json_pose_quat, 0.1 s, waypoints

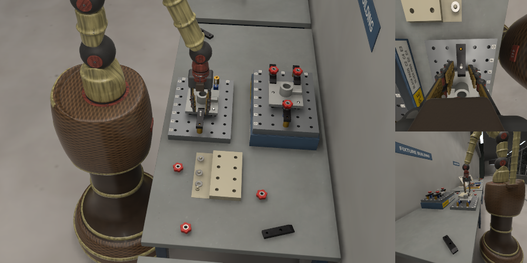R 402 21 124, 0 0 -100, -100 -1 0, 39. Base. Camera 494 -1280 1427, -5 67 -74, 100 8 0
{"arm": {"position": [0.402, 0.021, 0.124], "rotation": [0.001, -0.710, 0.705, -0.001], "gripper": 0.039}, "base": [0.000, 0.000, 0.000]}

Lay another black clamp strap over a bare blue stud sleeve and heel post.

{"arm": {"position": [0.476, -0.087, 0.130], "rotation": [0.001, -0.843, 0.538, 0.003], "gripper": 0.042}, "base": [0.000, -0.001, 0.001]}
